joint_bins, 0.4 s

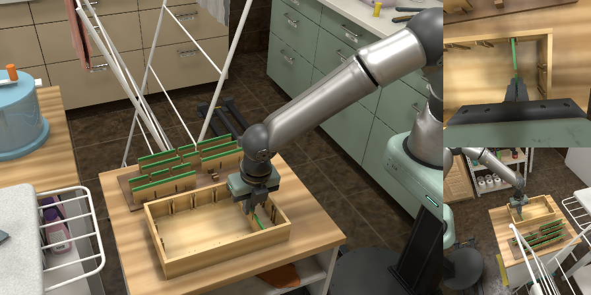R joints -26 45 -34 98 21 45 75, 583 -20 46, 0 -15 -99, -100 0 0, 3. Torso joints 526. Camera 916 617 787, -30 -73 -61, -93 38 0

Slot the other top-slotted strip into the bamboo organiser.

128 128 128 128 128 128 128 51 128
